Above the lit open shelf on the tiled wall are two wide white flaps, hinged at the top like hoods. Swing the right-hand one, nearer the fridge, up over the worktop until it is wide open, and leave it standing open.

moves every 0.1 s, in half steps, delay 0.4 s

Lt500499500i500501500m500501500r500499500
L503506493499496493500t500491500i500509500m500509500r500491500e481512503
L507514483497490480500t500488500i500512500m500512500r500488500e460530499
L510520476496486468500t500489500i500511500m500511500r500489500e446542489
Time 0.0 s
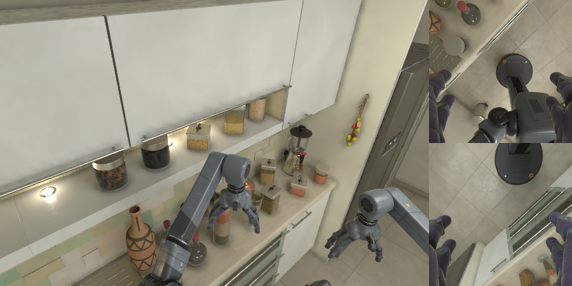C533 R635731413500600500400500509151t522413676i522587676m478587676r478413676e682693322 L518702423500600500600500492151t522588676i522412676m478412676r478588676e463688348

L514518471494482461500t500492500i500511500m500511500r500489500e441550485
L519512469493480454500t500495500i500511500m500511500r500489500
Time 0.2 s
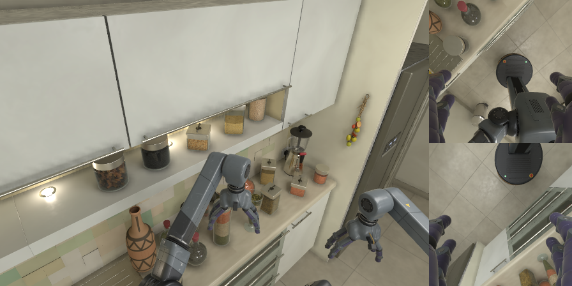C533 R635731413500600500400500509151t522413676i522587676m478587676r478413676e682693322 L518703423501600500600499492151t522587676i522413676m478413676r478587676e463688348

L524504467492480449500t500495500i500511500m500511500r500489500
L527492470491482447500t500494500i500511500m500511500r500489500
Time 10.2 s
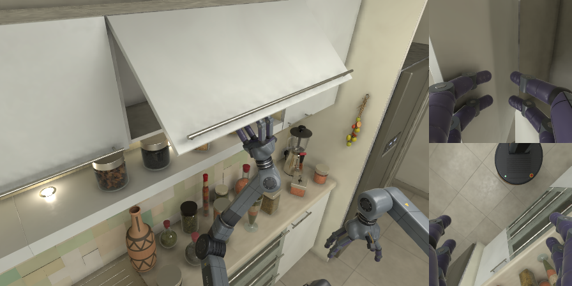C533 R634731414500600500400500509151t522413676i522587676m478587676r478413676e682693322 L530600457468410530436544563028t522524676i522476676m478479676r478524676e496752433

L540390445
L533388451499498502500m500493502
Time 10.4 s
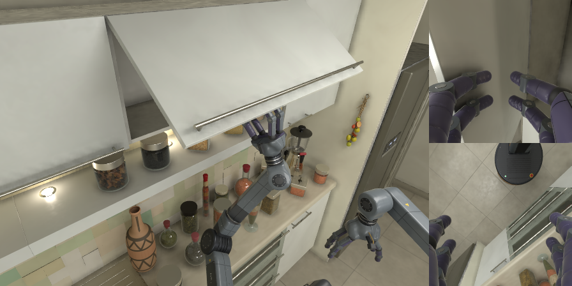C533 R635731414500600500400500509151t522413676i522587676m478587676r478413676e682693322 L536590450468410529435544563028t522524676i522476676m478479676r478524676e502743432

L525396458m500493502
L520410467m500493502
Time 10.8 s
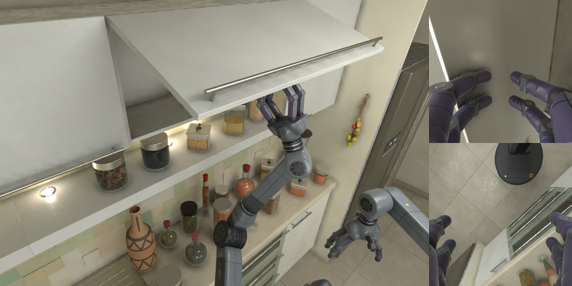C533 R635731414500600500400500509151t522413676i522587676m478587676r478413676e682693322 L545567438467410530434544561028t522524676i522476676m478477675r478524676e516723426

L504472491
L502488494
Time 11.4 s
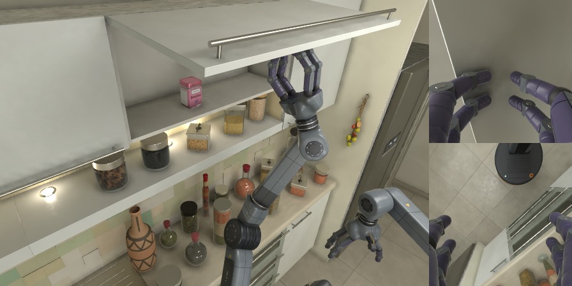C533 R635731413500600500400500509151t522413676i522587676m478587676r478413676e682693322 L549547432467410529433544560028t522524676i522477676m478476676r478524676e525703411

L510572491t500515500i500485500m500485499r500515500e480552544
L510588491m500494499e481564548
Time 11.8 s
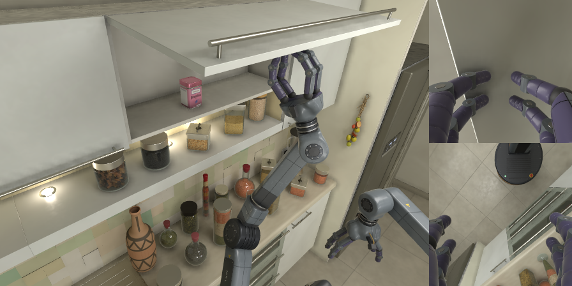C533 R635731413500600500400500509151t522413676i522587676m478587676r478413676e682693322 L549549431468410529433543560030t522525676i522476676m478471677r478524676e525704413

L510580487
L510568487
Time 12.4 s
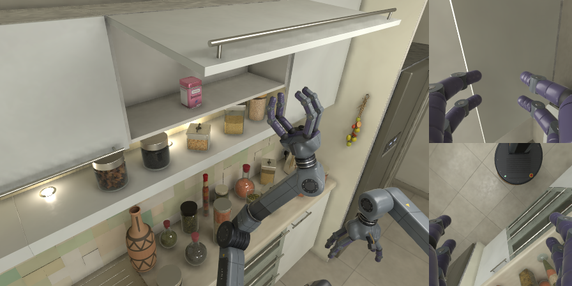C533 R635731413500600500400500509151t522413676i522587676m478587676r478413676e682693322 L553577427468410530433543560060t522540676i522461676m478459676r478539676e519725427

hold
L499500497
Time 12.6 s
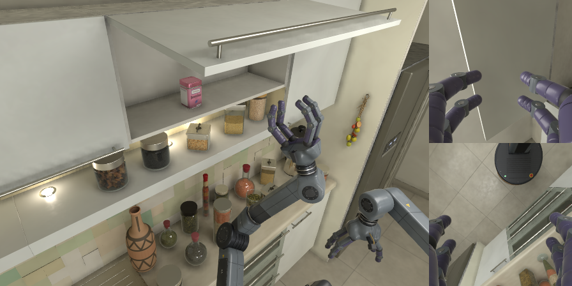C533 R635731413500600500400500509151t522413676i522587676m478587676r478413676e682693322 L554583426468410529433543560060t522540676i522461676m478460676r478539676e518730428

hold
hold
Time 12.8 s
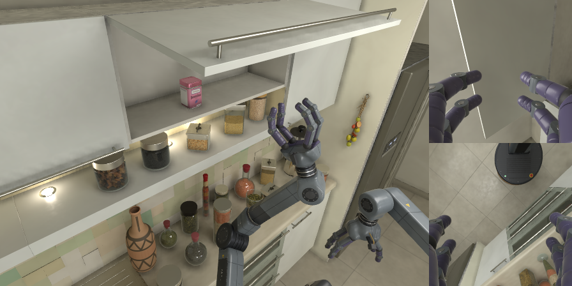C533 R635731413500600500400500509151t522413676i522587676m478587676r478413676e682693322 L554584426468410529433544560060t522540676i522461676m478460676r478539676e518731429

hold
hold
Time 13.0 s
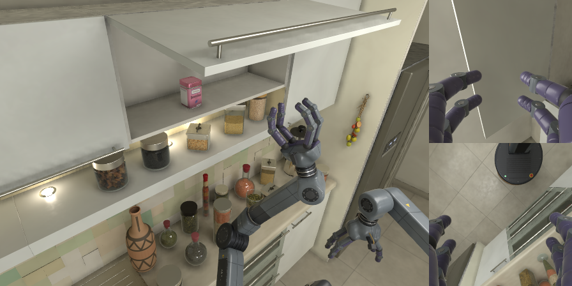C533 R635731413500600500400500509151t522413676i522587676m478587676r478413676e682693322 L554584426468410529433544560060t522540676i522461676m478460676r478539676e518731429

hold
hold
hold
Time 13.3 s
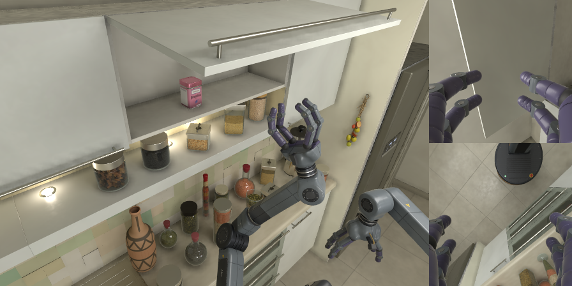C533 R635731413500600500400500509151t522413676i522587676m478587676r478413676e682693322 L554585426467410529433544560060t522540676i522461676m478460676r478539676e518731429

hold
hold
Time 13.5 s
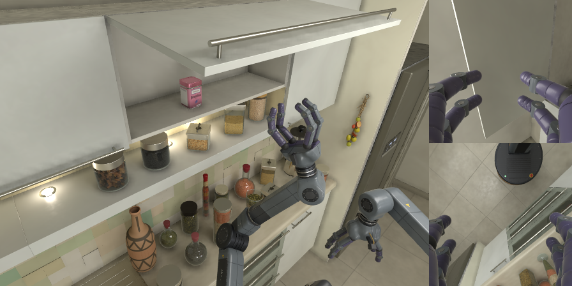C533 R635731413500600500400500509151t522413676i522587676m478587676r478413676e682693322 L554585426467410529433544560060t522540676i522461676m478460676r478539676e518731429

hold
hold
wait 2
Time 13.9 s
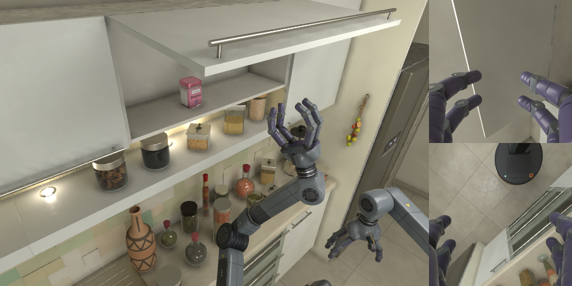C533 R635731413500600500400500509151t522413676i522587676m478587676r478413676e682693322 L554585426467410529433544560060t522540676i522461676m478460676r478539676e518731429

hold
hold
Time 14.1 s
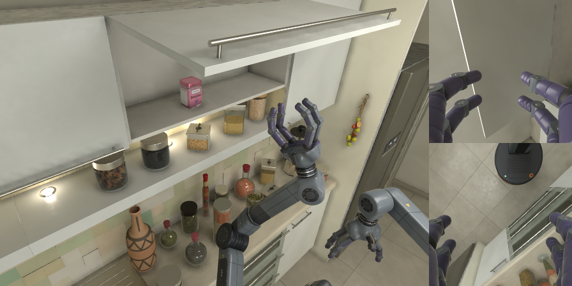C533 R635731413500600500400500509151t522413676i522587676m478587676r478413676e682693322 L554585426467410529433544560060t522540676i522461676m478460676r478539676e518731429

hold
hold
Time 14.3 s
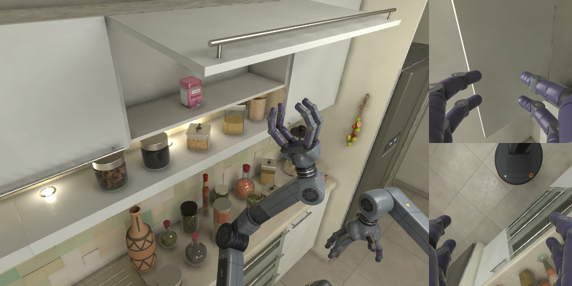C533 R635731413500600500400500509151t522413676i522587676m478587676r478413676e682693322 L554585426467410529433544560060t522540676i522461676m478460676r478539676e518731429

done
